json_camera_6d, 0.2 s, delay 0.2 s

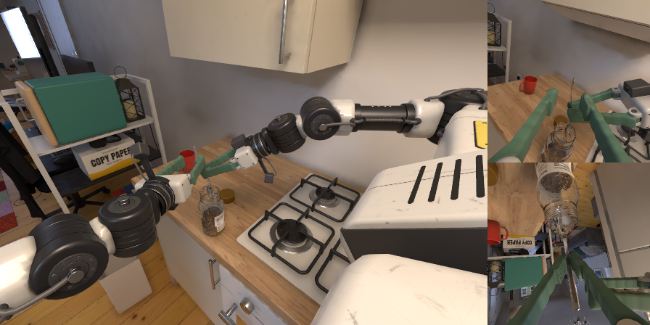R -107 24 625, -85 38 37, -14 52 -84, 7. L -139 0 570, 16 -39 91, 98 -6 -20, 40. Camera 578, 0 -85 -52
{"right": {"position": [-0.107, 0.024, 0.625], "rotation": [0.515, 0.764, 0.389, -0.137, 0.521, -0.842], "gripper": 0.007}, "left": {"position": [-0.139, 0.000, 0.570], "rotation": [-0.130, -0.920, -0.370, 0.979, -0.058, -0.197], "gripper": 0.040}}

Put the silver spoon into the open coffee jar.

{"right": {"position": [-0.107, 0.043, 0.637], "rotation": [0.513, 0.764, 0.391, -0.137, 0.522, -0.842], "gripper": 0.000}, "left": {"position": [-0.133, -0.016, 0.603], "rotation": [-0.130, -0.916, -0.379, 0.979, -0.058, -0.197], "gripper": 0.040}}
